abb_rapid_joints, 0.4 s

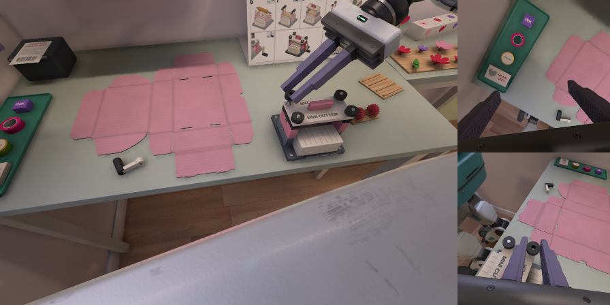R joints 87 79 -81 101 -42 81 -74, 397 -255 124, -6 76 -65, 100 7 0, 24. L joints 127 33 -117 60 -61 100 -128, 550 300 218, 0 0 -100, 50 -87 0, 128. Torso joints 234. Base. Head -19 57. Camera 136 -23 390, 51 -18 -84, -33 -94 0
T_ROB_R: MoveAbsJ [87.0,79.3,-80.7,100.7,-41.8,81.4,-73.8], vmax, fine, tool0;
T_ROB_R: g_MoveTo 23.6;
T_ROB_L: MoveAbsJ [126.8,32.9,-117.5,59.9,-61.1,100.5,-127.9], vmax, fine, tool0;
T_ROB_L: g_MoveTo 128.0;
Set_torso [234.2];
Set_base [0.0,0.0,0.0];
Set_head [-19.5,57.0];

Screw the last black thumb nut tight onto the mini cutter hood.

T_ROB_R: MoveAbsJ [85.7,79.4,-81.2,100.8,-42.0,80.4,-75.2], vmax, fine, tool0;
T_ROB_R: g_MoveTo 33.4;
